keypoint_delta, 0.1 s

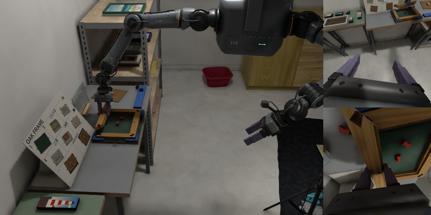R -357 995 1434, -3 94 -34, 100 0 -8, 37. L 339 790 959, -74 67 9, 31 22 92, 94. Base. Camera 1061, -1 56 83, 100 2 0

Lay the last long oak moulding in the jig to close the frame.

R498507494511500499491500501 L500500500 B500500500
